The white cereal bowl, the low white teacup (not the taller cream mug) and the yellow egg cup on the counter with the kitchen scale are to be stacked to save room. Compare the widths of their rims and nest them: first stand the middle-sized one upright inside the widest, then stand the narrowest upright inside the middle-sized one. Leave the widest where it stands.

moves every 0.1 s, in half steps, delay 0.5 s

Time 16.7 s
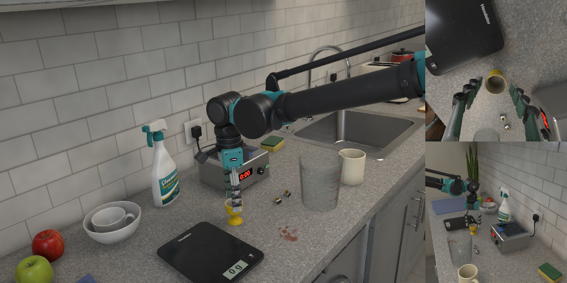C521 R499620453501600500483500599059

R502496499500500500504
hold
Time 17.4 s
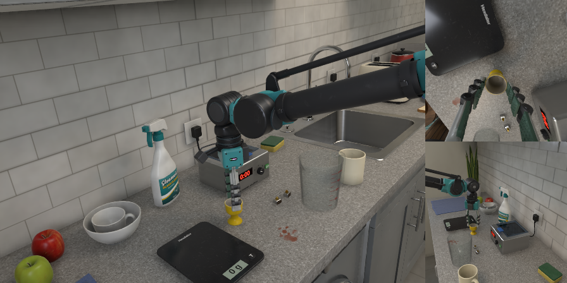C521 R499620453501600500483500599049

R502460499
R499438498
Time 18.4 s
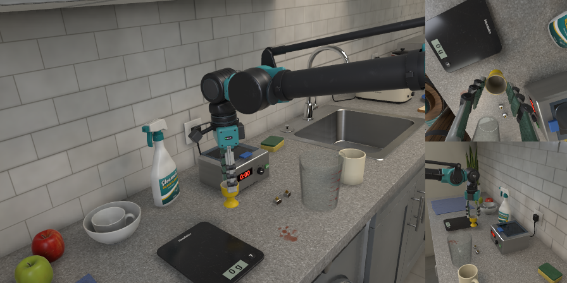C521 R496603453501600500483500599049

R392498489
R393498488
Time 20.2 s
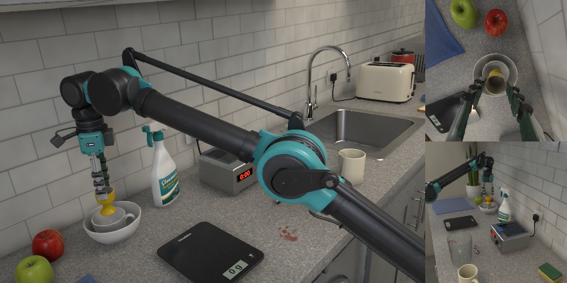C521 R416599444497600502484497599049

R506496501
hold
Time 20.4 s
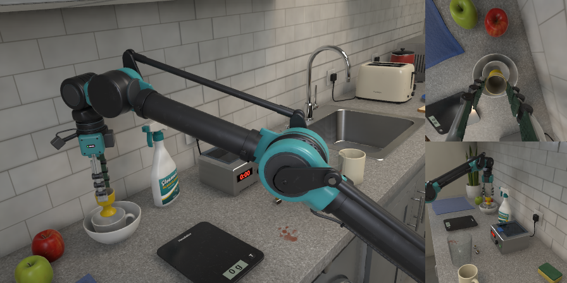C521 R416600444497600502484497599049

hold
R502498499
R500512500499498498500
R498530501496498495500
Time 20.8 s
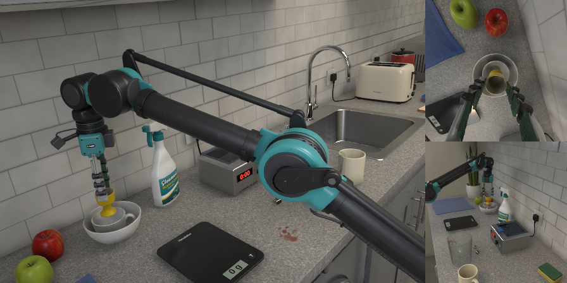C521 R416600444497600502483497599049

R498546501496500495500
R498554501497500497500
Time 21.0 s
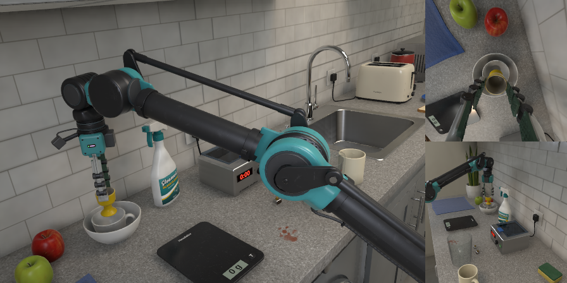C521 R417600444497600502484497599049

R502546499
R502534499
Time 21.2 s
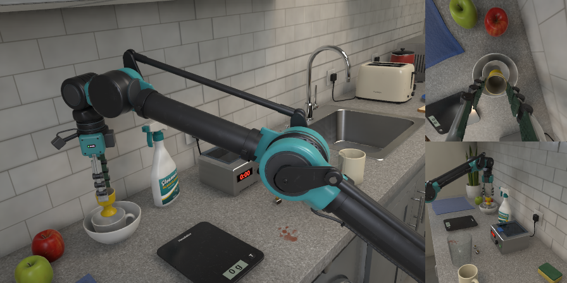C521 R417600444497600502483498599049

R502520499
R503512500
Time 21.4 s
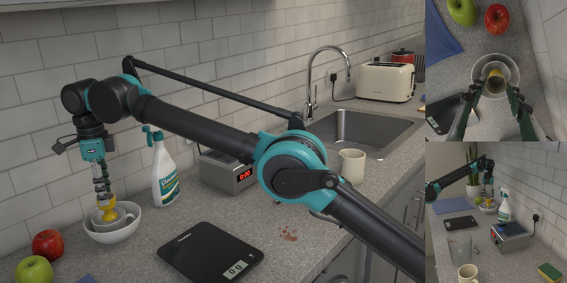C521 R416605445499600500483499598049

R504504499
hold
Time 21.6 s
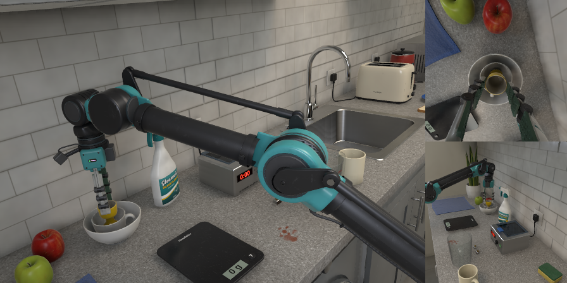C521 R416611445500600500483500598049

hold
hold
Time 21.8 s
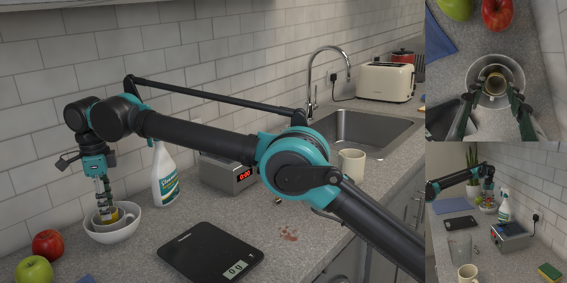C521 R416615445500600500483500598049

R503496500500500500510
R503496500500500500508
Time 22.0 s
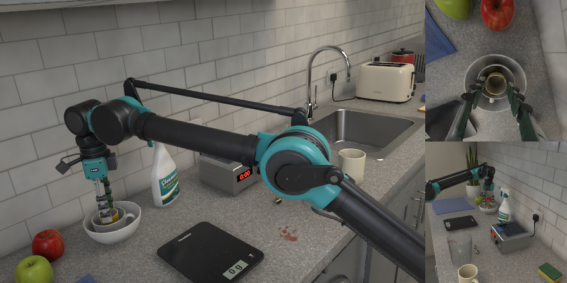C521 R416616445500600500483500598049

hold
hold
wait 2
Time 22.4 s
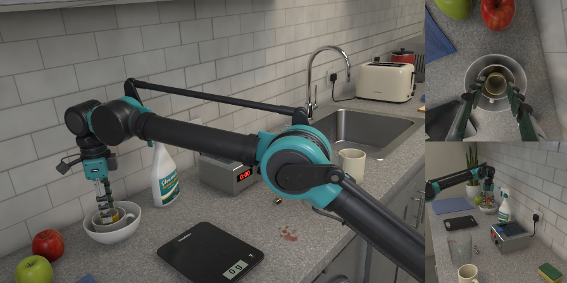C521 R416616445500600500483500598049

R502488499
R502474499
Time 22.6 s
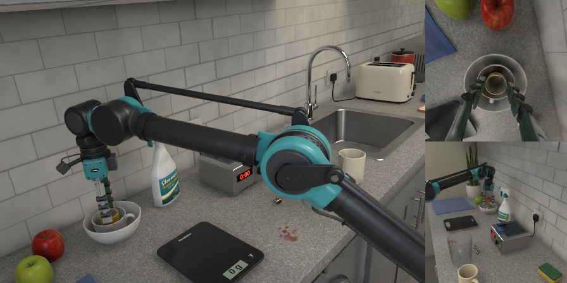C521 R416616445500600500483500598051

R506454498
R509434495
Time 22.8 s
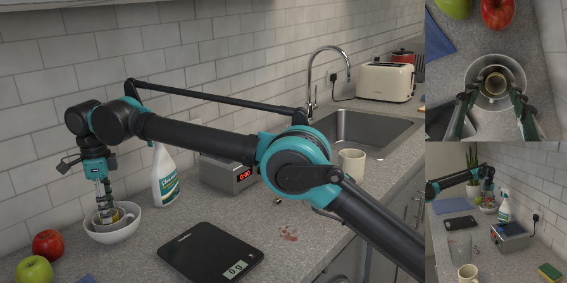C521 R416616445500600500483500598058

R522426490501500502540
R542428479500500500540
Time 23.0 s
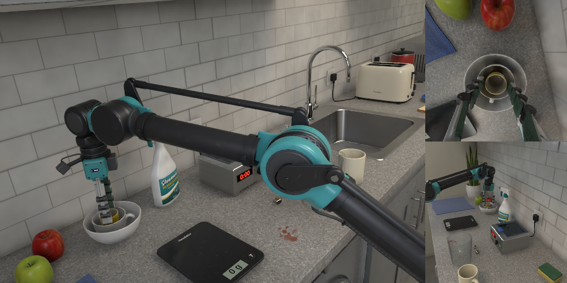C521 R416616445500600500483500598057

R560438472500500500540
R565456469500500500540
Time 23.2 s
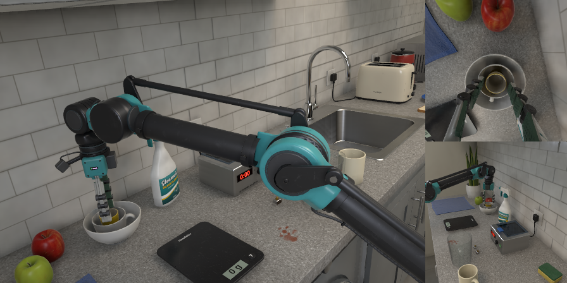C521 R416614445500600500483500598057

R562472471500500500540
R550482476500500500540
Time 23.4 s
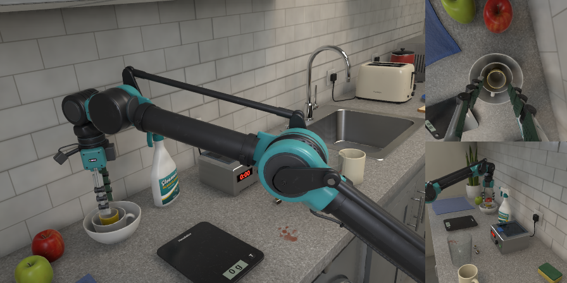C521 R416607444500600500483500598057

R537486483499500498533
R527488489
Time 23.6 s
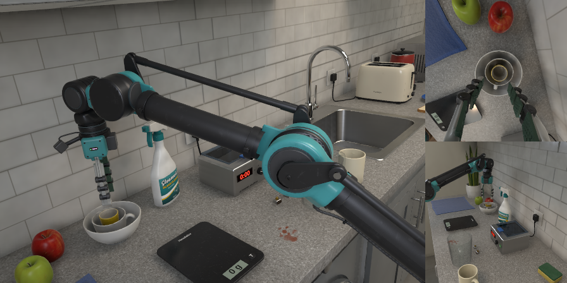C521 R420600442500600500483500598057

R518492493
hold
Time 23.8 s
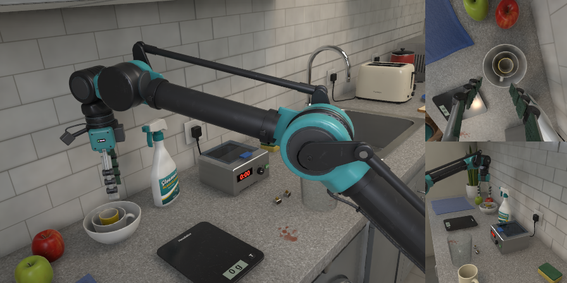C521 R427595439500600500483500598071

hold
R502496499
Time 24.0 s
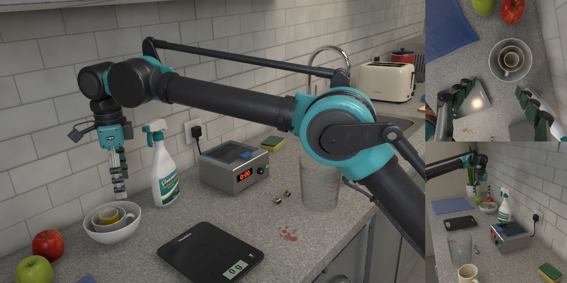C521 R432594437500600500483500598097

hold
hold
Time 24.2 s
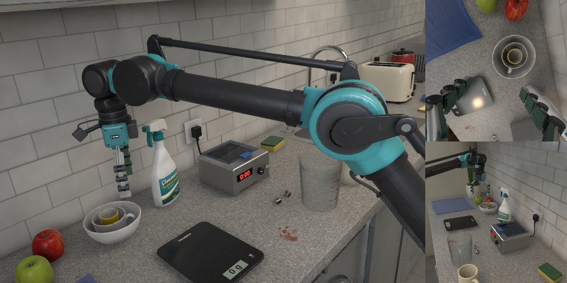C521 R435593436500600500483500598111

hold
hold
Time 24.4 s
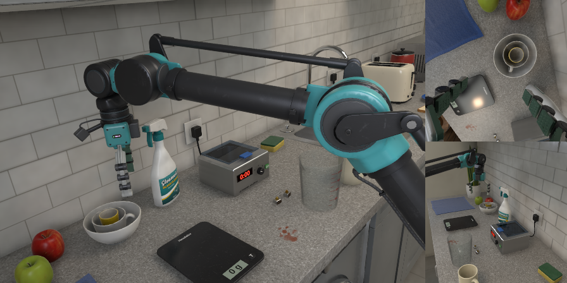C521 R436593435500600500483500598116

hold
hold
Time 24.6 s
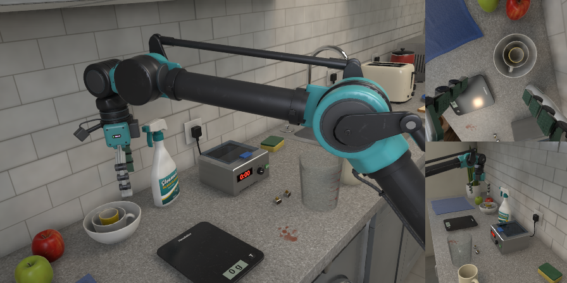C521 R436593435500600500483501598116

hold
hold
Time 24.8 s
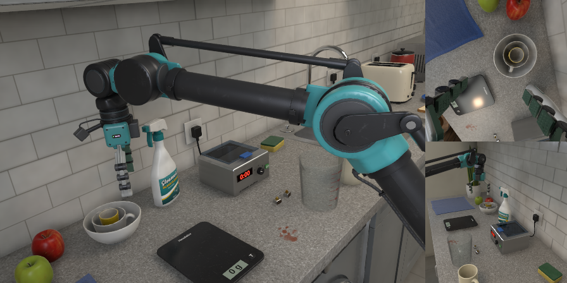C521 R436592435500600500483501598116

hold
hold
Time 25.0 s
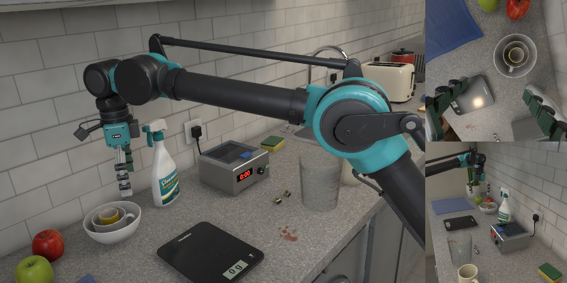C521 R436592435500600500483501598116

hold
hold
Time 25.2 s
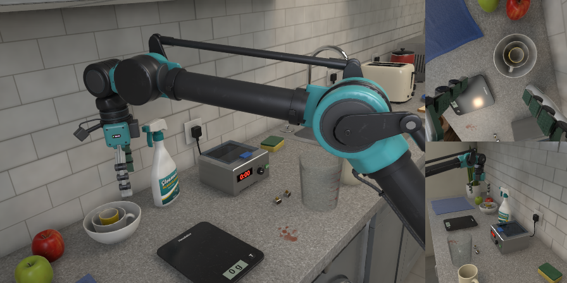C521 R436592435500600500483501598116

done
